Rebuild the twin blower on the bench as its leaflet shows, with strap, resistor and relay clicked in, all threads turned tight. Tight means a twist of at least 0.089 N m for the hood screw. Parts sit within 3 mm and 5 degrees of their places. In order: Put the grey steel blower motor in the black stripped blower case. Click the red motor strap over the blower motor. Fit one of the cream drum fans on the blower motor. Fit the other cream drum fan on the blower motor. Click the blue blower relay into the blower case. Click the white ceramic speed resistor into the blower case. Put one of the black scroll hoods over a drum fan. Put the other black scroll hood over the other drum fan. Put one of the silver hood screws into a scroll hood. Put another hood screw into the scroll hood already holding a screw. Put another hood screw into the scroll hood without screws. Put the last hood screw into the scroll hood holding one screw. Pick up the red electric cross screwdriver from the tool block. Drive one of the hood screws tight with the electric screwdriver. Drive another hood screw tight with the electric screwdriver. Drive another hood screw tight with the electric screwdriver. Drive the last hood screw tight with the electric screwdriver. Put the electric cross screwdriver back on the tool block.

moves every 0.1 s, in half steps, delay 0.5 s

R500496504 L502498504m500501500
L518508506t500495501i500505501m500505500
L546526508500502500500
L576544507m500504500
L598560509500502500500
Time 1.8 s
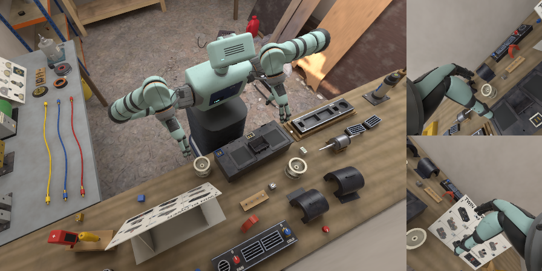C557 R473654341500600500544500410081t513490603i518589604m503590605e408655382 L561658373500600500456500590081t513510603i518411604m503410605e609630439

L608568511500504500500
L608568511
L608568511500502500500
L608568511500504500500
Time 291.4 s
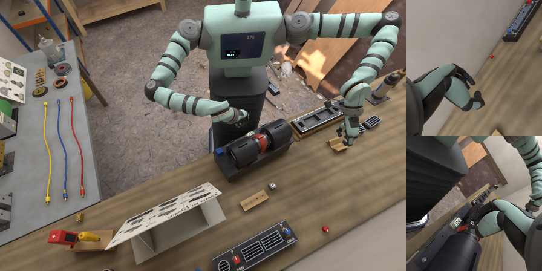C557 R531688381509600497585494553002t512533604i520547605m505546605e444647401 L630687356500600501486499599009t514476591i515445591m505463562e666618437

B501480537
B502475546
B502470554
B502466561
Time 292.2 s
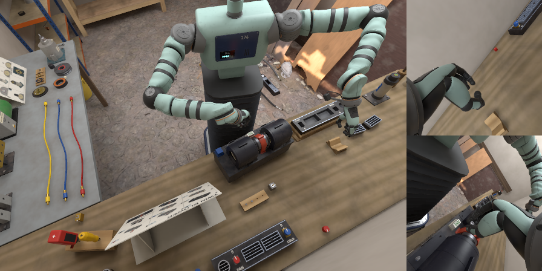C557 R533687381509600498577494564002t512533604i520547605m505546605e444647390 L634687369500600500473500596009t514476591i515445591m505463562e661618451

B503457578
B503458578
B503459576
B503461571
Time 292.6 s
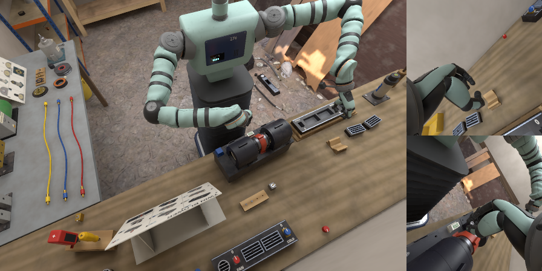C557 R537687381509600500562494579002t512533604i520547605m505546605e448647372 L638687390500600500453500588009t514476591i515445591m505463562e647618476

B503463566
B502467560
B502471553
B501476544
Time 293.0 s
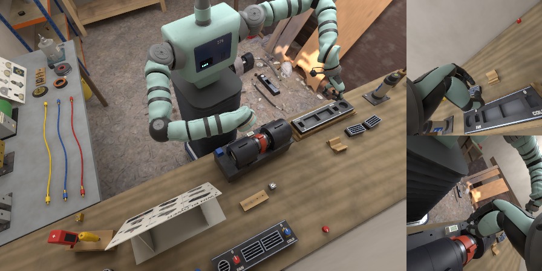C557 R541687381509600503538494592002t512533604i520547605m505546605e459647347 L636687417500600500431500573009t514476591i515445591m505463562e619618505

B501481534
B501486524
L500498504 B500492514
hold
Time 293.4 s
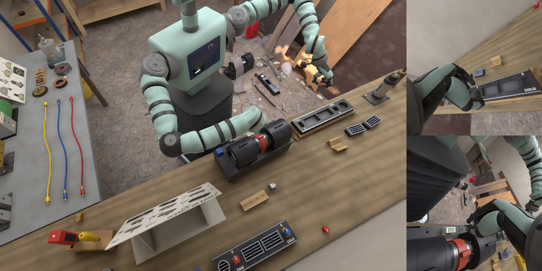C557 R543687382508600505521494598002t512533604i520547605m505546605e469647334 L630687435500600500419500558009t514476591i515445591m505463562e597618518

hold
hold
hold
hold
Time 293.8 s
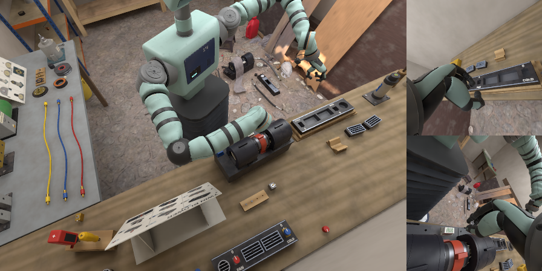C557 R544687382508600505513494599002t512533604i520547605m505546605e474647329 L627687442500600500415500552009t514476591i515445591m505463562e587618523

hold
R500498472500516502500
R506498446502534504500
R507496426502548506500
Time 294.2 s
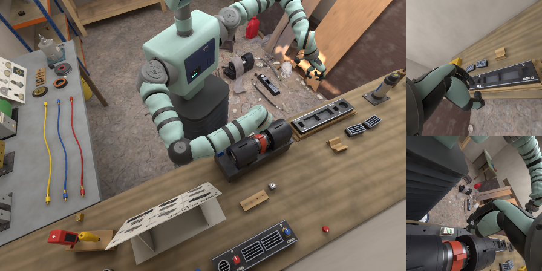C557 R545687383508600505513494599002t512533604i520547605m505546605e474647329 L627687443499600500414500552009t514476591i515445591m505463562e587618523

R509496414502556508500
R511498408502558508500
R511498408504560508500
R511496408504560508500
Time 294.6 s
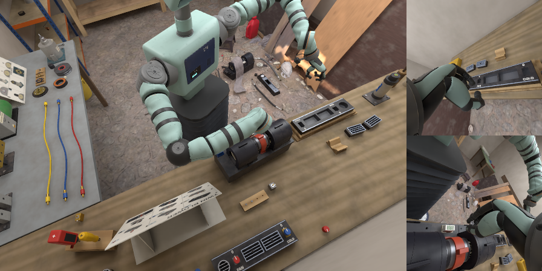C557 R546688377507600505525494597002t512533604i520547605m505546605e471646327 L627687443499600500415500552009t514476591i515445591m505463562e587618523

R511498410502560508500
R509506414500560508500
R509520422502560508500
R508544438502560508500
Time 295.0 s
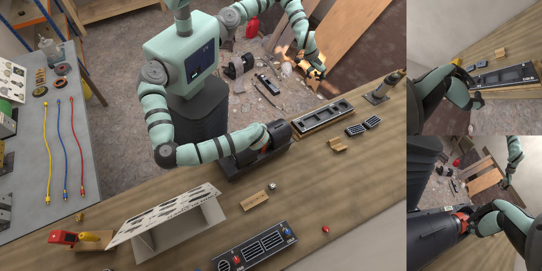C557 R548688357502600505564494576002t512533604i520547605m505546605e462643324 L627687443500600500415500552009t514476591i515445591m505463562e587618523

R506564450500558510500
R504576458502558508500
R504582462502560508500e514518506
R504584464500560508500
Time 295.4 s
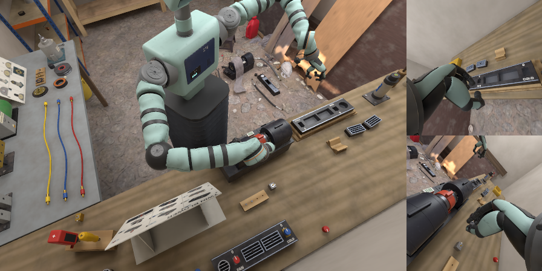C557 R551690339498600508592498540002t512533604i520547605m505546605e458641323 L627687443500600500415500552009t514476591i515445591m505463562e587618523

R504582462500560508500
R504582464502558508500
R504578468500554508500
R502568476500540506500
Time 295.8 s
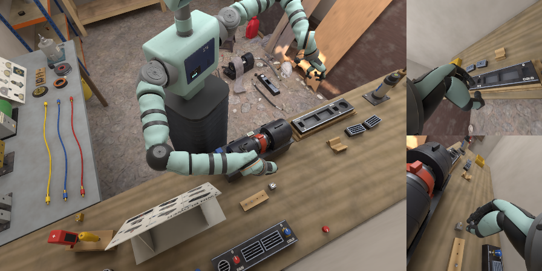C557 R552706328495599512600505496002t512533604i520547605m505546605e459644323 L627687443500600500414500552009t514476591i515445591m505463562e587618523

R500556486498526502500
R498544494498512502500
R498532500498504500500
R498516502
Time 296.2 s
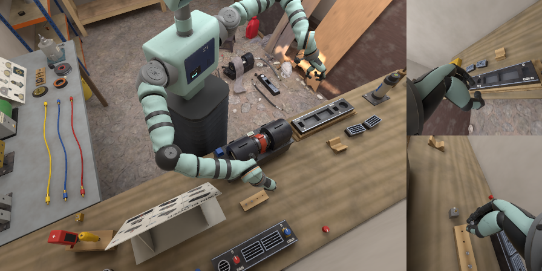C557 R553722321494599516590512459002t512533604i520547605m505546605e464649325 L627687443500600500414500552009t514476591i515445591m505463562e587618523

R498504502500500500500
R498498502
hold
hold
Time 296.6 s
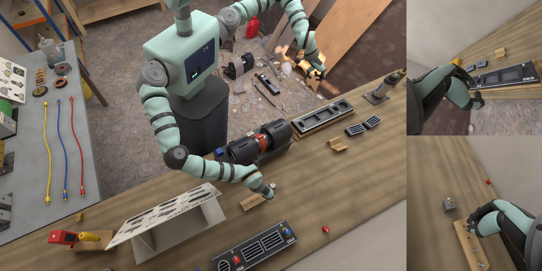C557 R553734317495598517582514444002t512533604i520547605m505546605e468656329 L627687443500600500414500552009t514476591i515445591m505463562e587618523

R490500500
R484502498
R482502498
R486504498
R490504498
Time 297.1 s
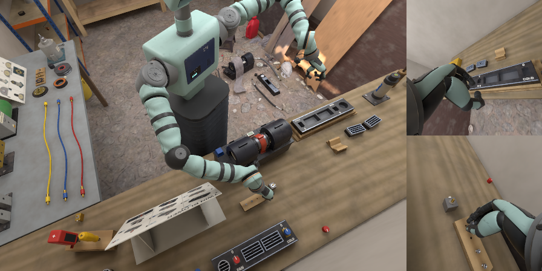C557 R553736318495598517581514444002t512533604i520547605m505546605e469658330 L627687443500600500414500552009t514476591i515445591m505463562e587618523

R494502500
R496502500
R498502500
hold
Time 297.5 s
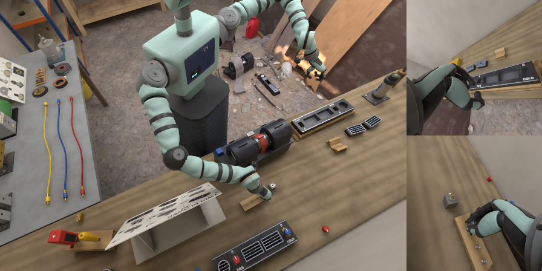C557 R551736317495598517581514444002t512533604i520547605m505546605e467658329 L627687443500600500415500552009t514476591i515445591m505463562e587618523

hold
hold
R498500502
hold
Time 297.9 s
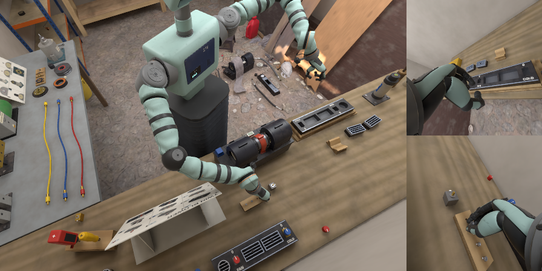C557 R550738317495598517582514444002t512533604i520547605m505546605e466659329 L627687443500600500414500552009t514476591i515445591m505463562e587618523

R496500500
R496500500
hold
hold
hold
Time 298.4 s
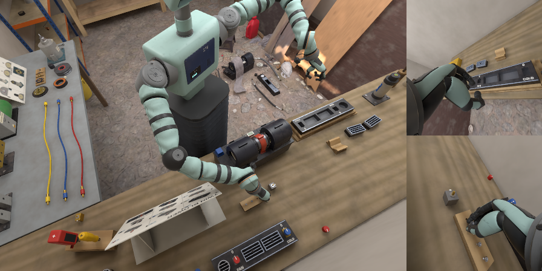C557 R550738317495598517582514444002t512533604i520547605m505546605e467659330 L627687443500600500415500552009t514476591i515445591m505463562e587618523

R498500502
hold
R498500502
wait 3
R498498502t500499501i500501500m500502501
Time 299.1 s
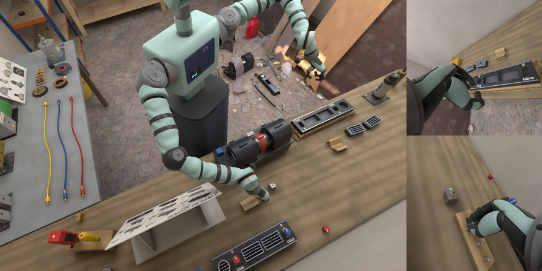C557 R550739317495598517582514444001t512533604i520547605m505546605e466659330 L627687443500600500414500552009t514476591i515445591m505463562e587618523

Rt500498501i500502500m501503501
Rt500497501
hold
Rm500503501
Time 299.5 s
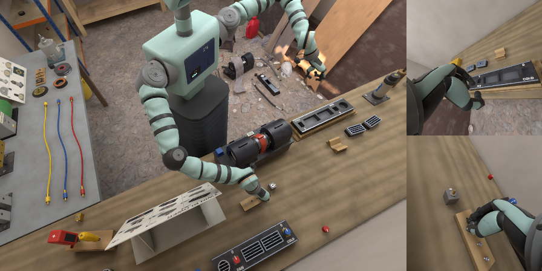C557 R550739317495598517581514444001t512533604i520547605m505546604e467660330 L627687443500600500414500552009t514476591i515445591m505463562e587618523

R498498500m500504501
hold
Rm500504502
hold
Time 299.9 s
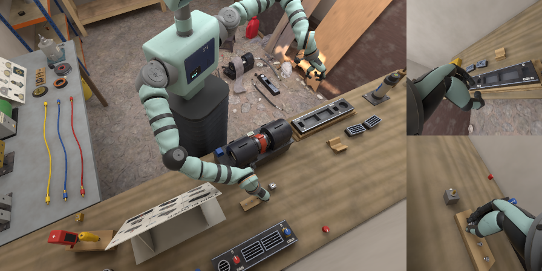C557 R550739317495598517581514444004t512531605i520548605m505546604e467660330 L627687443500600500415500552009t514476591i515445591m505463562e587618523

hold
R498498500494500498500
R498498500488500496500m500504502
R498498500486500496500
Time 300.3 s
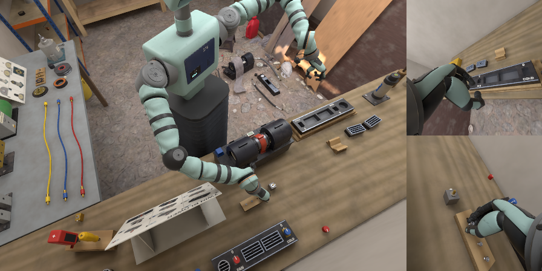C557 R550739317495598517581514444006t512530605i520548605m505548604e467660330 L627687443500600500414500552009t514476591i515445591m505463562e587618523

R498498502486500496500
R498498502484500494500m501503501
R498498502486500494500e496506502
R498498500492500496500
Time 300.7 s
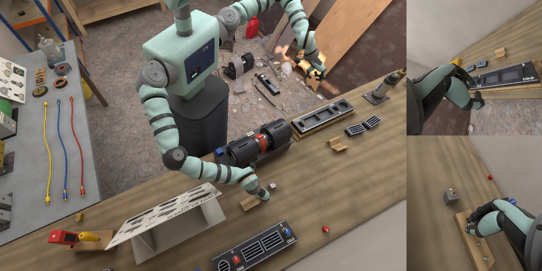C557 R550739317495599515582512444006t512530605i520548605m505548605e466660330 L627687443500600500414500552009t514476591i515445591m505463562e587618523

Rm500501501
Rm500499500
Rm500498500
R498498500m500498499
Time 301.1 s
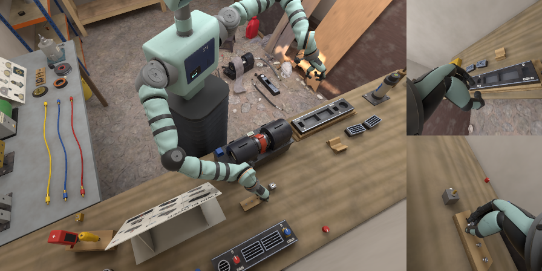C557 R550739317498600504582503443007t512530605i520548605m505550606e465661330 L627687443500600500415500552009t514476591i515445591m505463562e587618523

hold
Rm499499499
hold
Rt500498500i500503500m500502500
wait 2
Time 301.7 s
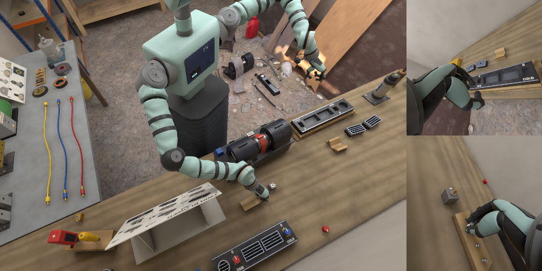C557 R550739317500600500582500443006t512530605i520548605m505549605e464661330 L627687443500600500415500552009t514476591i515445591m505463562e587618523

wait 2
R498496500
R498494500
R498490500
R498490500
R498492502
R498494502
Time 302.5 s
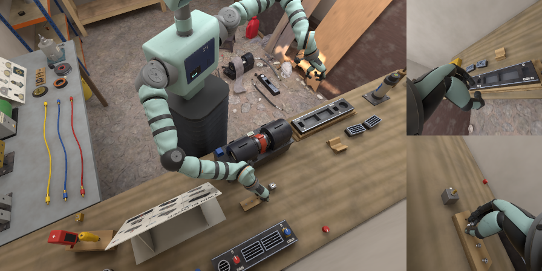C557 R550739317500600500582500443011t512528605i520551605m506551605e464661330 L627687443500600500414500552009t514476591i515445591m505463562e587618523

hold
R498496500
hold
hold
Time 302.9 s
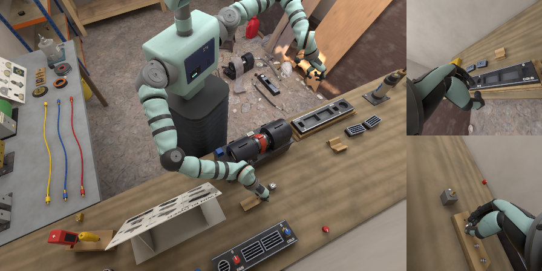C557 R550738317500600500582500443011t512528605i520551605m506551605e464661330 L627687443500600500415500552009t514476591i515445591m505463562e587618523

Rt501504500i500498500m500497500
Rt501507500i500495500m500495500
Rm500495500
Rt500506500i500495500m500495500
Rt500503499i500499500m500499500
R498498500t500504498i500499499m500499499
hold
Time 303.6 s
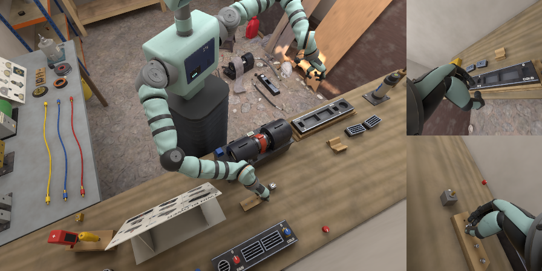C557 R550737317500600500582500443008t513530605i520551605m506550605e464661330 L627687443500600500415500552009t514476591i515445591m505463562e587618523

hold
hold
hold
hold
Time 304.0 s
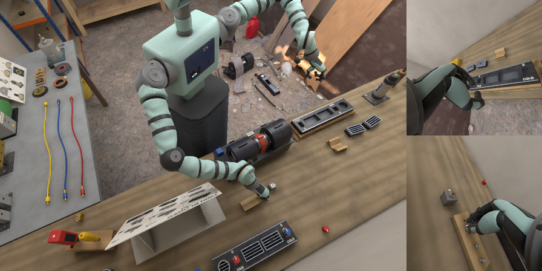C557 R550737317500600500582500443003t513532605i520548606m506546606e464661330 L627687443500600500414500552009t514476591i515445591m505463562e587618523

hold
hold
hold
hold
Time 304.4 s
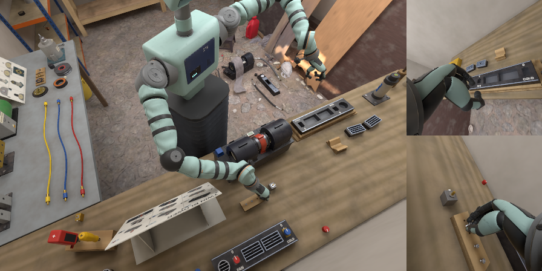C557 R550737317500600500582500443002t513533604i521549605m506546605e464661330 L627687443500600500415500552009t514476591i515445591m505463562e587618523

hold
hold
hold
R498496500
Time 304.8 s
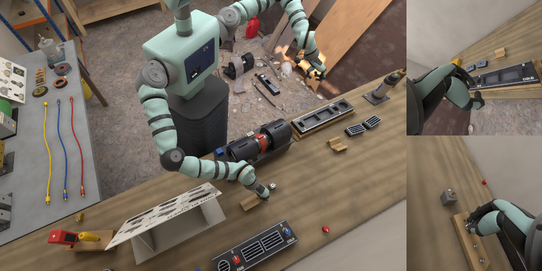C557 R550737317500600500582500443002t512533604i521549605m506546605e464661330 L627687443500600500415500552009t514476591i515445591m505463562e587618523

R498490500
R498486500
R498484500
R498484502
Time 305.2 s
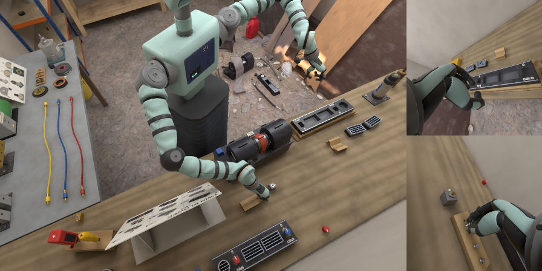C557 R550737317500600500582500443002t512533604i521549605m506546605e464661330 L627687443500600500414500552009t514476591i515445591m505463562e587618523

hold
hold
R498496500
hold
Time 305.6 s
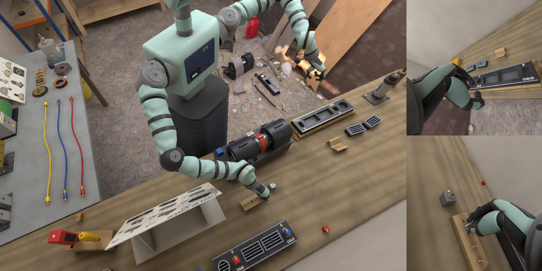C557 R551736317500600500582500443002t512533604i521549605m506546605e464660329 L627687443500600500415500552009t514476591i515445591m505463562e587618523

hold
hold
R498466500500492500500
R498432500498484498500
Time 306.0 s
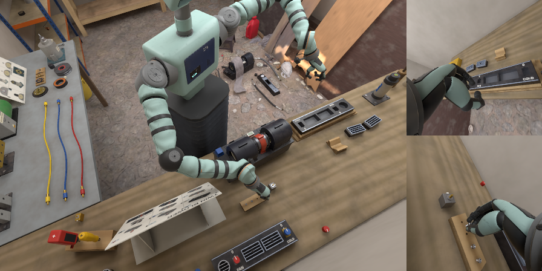C557 R551734317500600500582500443002t512533604i521549605m506546605e463659329 L627687443500600500414500552009t514476591i515445591m505463562e587618523

R496406500498478498500
R496392502500474498500e480424474
R496388502500472498500
R496386502500470498500
R494388512500468498500
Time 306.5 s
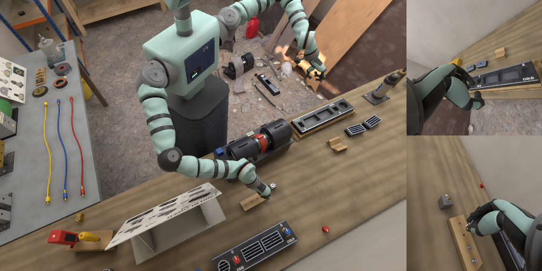C557 R551727317501600499585499447002t512533604i521549605m506546605e462655327 L627687443499600500415499552009t514476591i515445591m505463562e587618523

R490396526500468498500
R480422556500466498500
R471450584502464498500
R467474598502468498500
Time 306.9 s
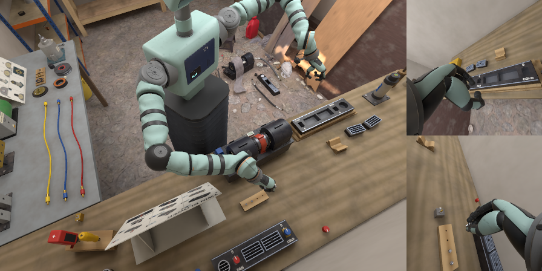C557 R550707317502600499593497463002t512533604i521549605m506546605e458643323 L627687443499600500414499552009t514476591i515445591m505463562e587618523

R465490604500470498500
R463498606500470498500
R463500608500470498500
R463498608502472498500
